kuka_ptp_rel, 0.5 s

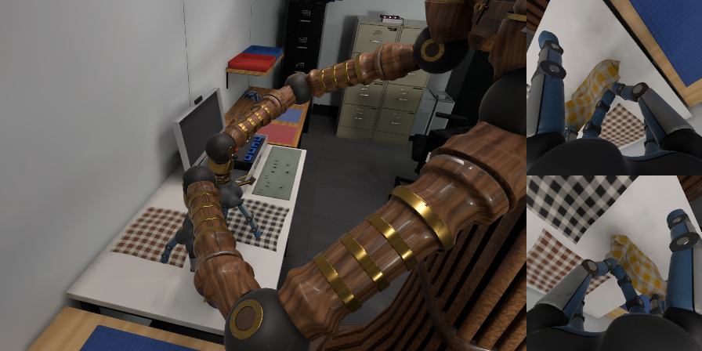R joints 32 65 -103 98 63 -81 -19, 615 -49 950, 0 0 -100, 1 100 0, 0, tips 0 -9 180, 118 0 176, 0 9 180, -116 0 177. L joints 43 56 -99 101 54 -89 -29, 613 117 942, 1 1 -100, 1 100 1, 0, tips 0 9 179, 123 0 175, 0 -10 179, -116 0 177. Torso joints 535. Base. Camera 363 699 1640, 14 -84 -53, -98 -20 6

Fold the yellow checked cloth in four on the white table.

R: PTP_REL {A1 -2.23, A2 1.56, A3 2.83, A4 -1.19, A5 2.19, A6 -1.70, A7 -0.28}
L: PTP_REL {A1 0.40, A2 2.70, A3 2.41, A4 0.39, A5 3.07, A6 -1.55, A7 -1.37}
